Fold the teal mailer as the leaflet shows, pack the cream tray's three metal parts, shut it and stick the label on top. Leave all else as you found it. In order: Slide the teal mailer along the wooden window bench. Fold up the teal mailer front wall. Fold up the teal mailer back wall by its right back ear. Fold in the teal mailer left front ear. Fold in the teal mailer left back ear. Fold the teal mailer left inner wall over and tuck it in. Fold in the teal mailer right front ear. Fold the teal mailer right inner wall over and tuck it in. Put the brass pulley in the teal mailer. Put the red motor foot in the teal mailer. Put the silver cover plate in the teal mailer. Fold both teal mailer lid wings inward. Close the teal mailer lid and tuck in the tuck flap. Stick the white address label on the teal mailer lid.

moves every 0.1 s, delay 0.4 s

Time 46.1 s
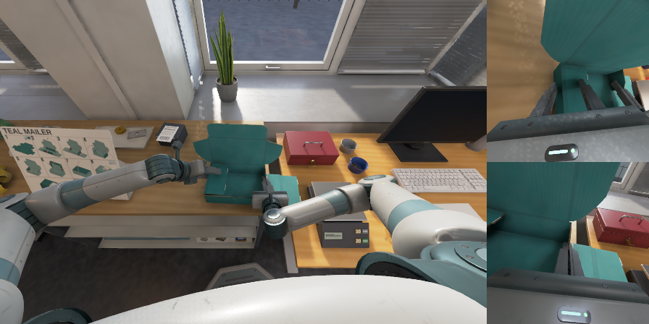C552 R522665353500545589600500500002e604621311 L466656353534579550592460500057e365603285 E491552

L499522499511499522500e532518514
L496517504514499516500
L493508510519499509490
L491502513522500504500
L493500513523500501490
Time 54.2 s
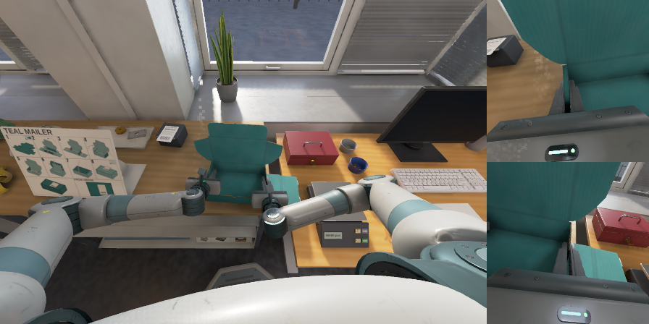C552 R522665353500547589600500500022e604621311 L462666364506555584600500492009e377614289 E491552

R483498495478503504500e486493514 L500500498501500500500
R480500495477501505507e488491515
R478500496477500507500
R477498497478499508500
R477497498479498510500
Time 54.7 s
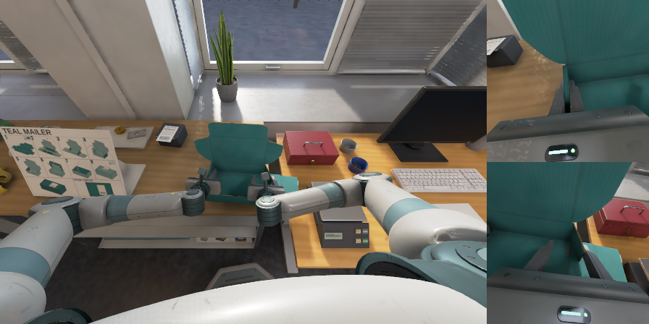C552 R519664352506565576600501492073e598621315 L463666363507555584600500492009e377614288 E491552

R478496500480498511500
R477495505481497513500
R476494510484497514500
R475494518489498512500
R477496522e492492510
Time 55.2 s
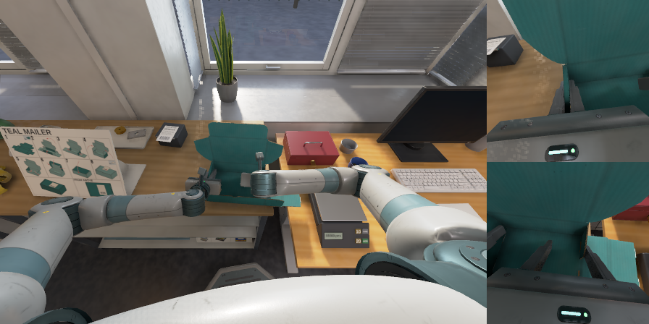C552 R510663351496585553599510492080e596617319 L463666363506555584600500492009e377614288 E491552

R484498518
R491499508499499501497
R500501489497499500500
R507502471493498500481
R516504458489498500500
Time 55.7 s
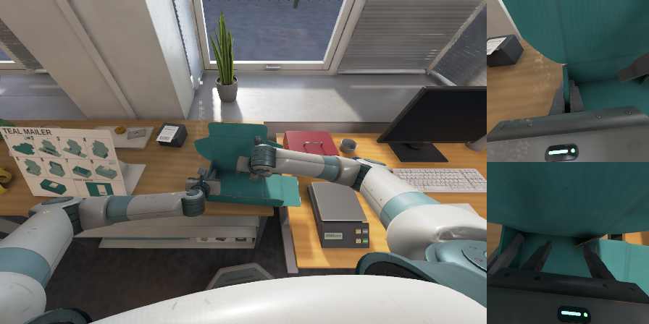C552 R501662358483591539597522491080e595614322 L463666363506555583600500492009e377614288 E491552

R523503453486497499468
R530502457485497499500
R537501464486497498470e534488489
R544500471485497498500
R550499475485497498500
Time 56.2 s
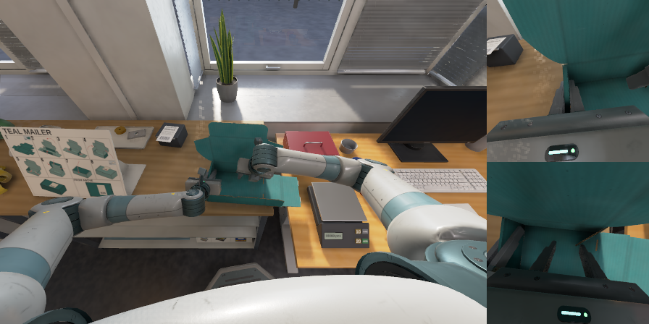C552 R504663348483594529597521491030e599614320 L463666363507555583600500492009e377614288 E491552

R556499478484497497500
R561499480484498497500
R562498479484498496500
R559498474485498496500
R546499464489499497500
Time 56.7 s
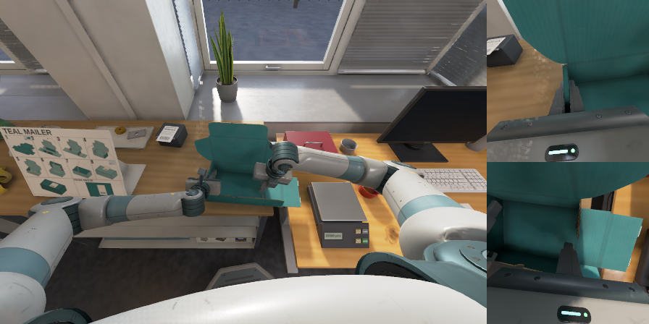C552 R522664335484598508598516492000e615608314 L463666363507555583600500492009e377614288 E491552

R531501456493499498500
R511502454
R494502460
R477502476
R466502493
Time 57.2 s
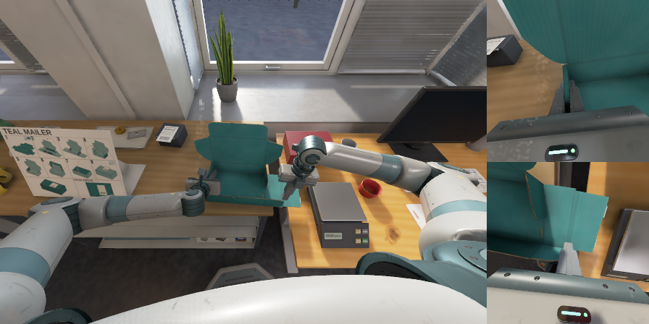C552 R543663324488599490599511492000e631599304 L463666363507555583600500492009e376614288 E491552

R468501511e470514524
R476500524502500500500
R485499534503501500500
R490499538505501500500
R486499538505501500500
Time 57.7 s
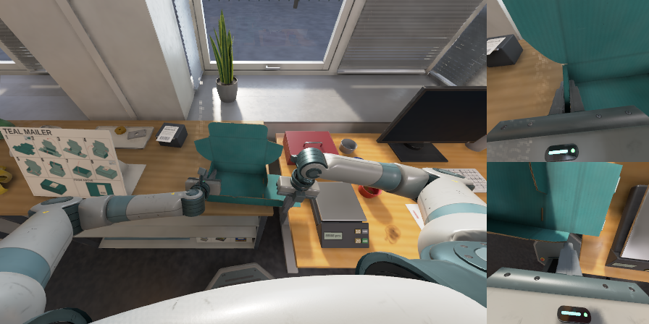C552 R536664316489599489599510492000e626605306 L463666363507555583600500492009e377614288 E491552

R480499535506500499500
R472499529506500499500
R465499522506501499500
R461499511507501500500
R459499501507501500500
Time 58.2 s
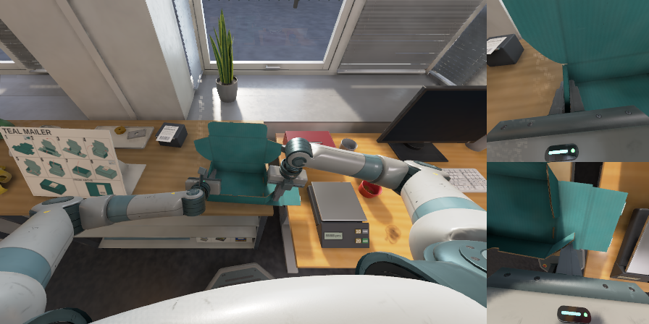C552 R529664330489599494599510492000e618605313 L462666363506555583600500493009e377614288 E491552

R461499490507501500500
R466499483506500500500
R477499484
hold
hold
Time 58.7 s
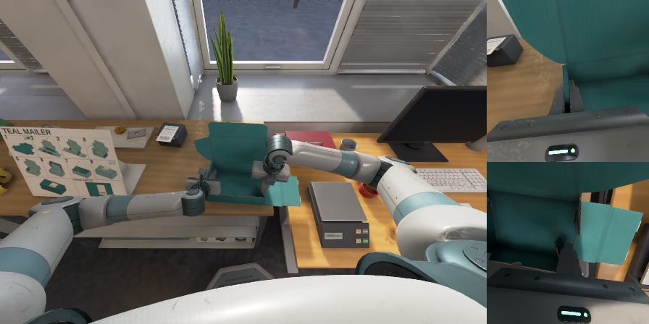C552 R515664334490599503599510491000e604610320 L463666363506555583600500492009e377614288 E491552

hold
hold
hold
hold
R502490512505501502500
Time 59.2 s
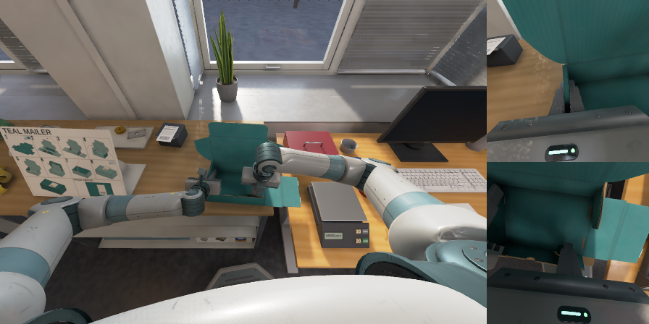C552 R509664331490599506599510492000e598613321 L463666363507555583600500492009e377614288 E491552

R505480525511502504500e513486502
R515468535515503506500
R526462536515503508500
R540462531512502509500
R550465524509502511500 L500499500501500500500
R559474517506501513500 L500499500501500499500
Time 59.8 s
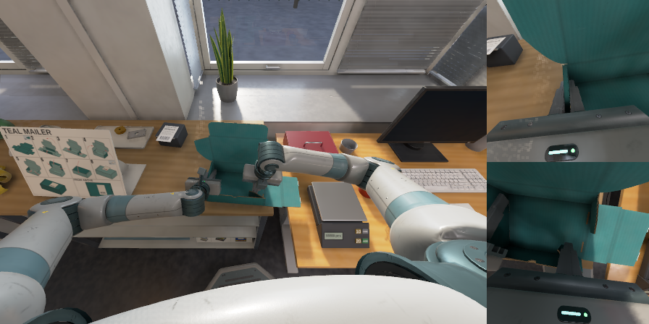C552 R511660337487598515599514491000e602610321 L463666363507555583600500492009e377614288 E491552

R563483511504501515500 L499499500501500497500
R565490508503500517500 L499499500500500495500
R565494507503500517500 L498499500500500493500
R566497506502500518500 L497499500500500492500
R565501505502500518500 L497499500500500491500
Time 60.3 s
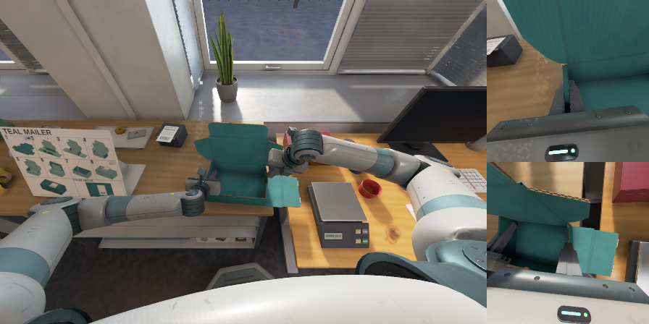C552 R530648347473592527595531491000e630597307 L463666363507555583600499492009e376614288 E491552

R563509502502501518500 L497499500500500491500
R558518500503501517500 L498499500500500493500
R545531500503501515500 L498499499500500495500
R528540501503501513500
R507544502502501511500
